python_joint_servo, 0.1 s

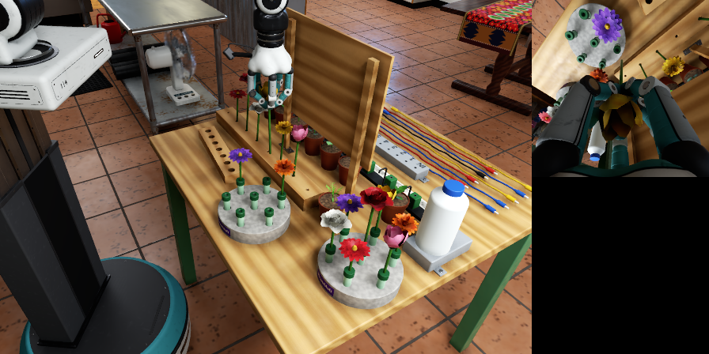R joints -6 34 99 1 47 -24, 609 62 1120, 0 1 -100, 87 49 1, 2, tips 0 -10 143, 9 -4 142, 6 7 142, -5 6 142, -8 -3 143. Torso joints 880. Base. Camera 669 -820 1578, -6 79 -61, 100 8 1
arm.servo_j([-0.107, 0.586, 1.734, 0.012, 0.817, -0.417])
arm.gripper.move(0.002)
arm.move_thumb(0.000, -0.010, 0.143)
arm.move_index(0.009, -0.004, 0.142)
arm.move_middle(0.006, 0.007, 0.142)
arm.move_ring(-0.005, 0.006, 0.142)
arm.move_little(-0.008, -0.003, 0.143)
torso.move(0.880)
base.move(0.000, 0.000, 0.000)

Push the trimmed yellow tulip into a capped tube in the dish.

arm.servo_j([-0.094, 0.595, 1.738, -0.001, 0.806, -0.413])
arm.gripper.move(0.000)
arm.move_thumb(0.000, -0.007, 0.141)
arm.move_index(0.003, -0.002, 0.139)
arm.move_middle(0.003, 0.003, 0.140)
arm.move_ring(-0.001, 0.002, 0.139)
arm.move_little(-0.003, -0.001, 0.139)
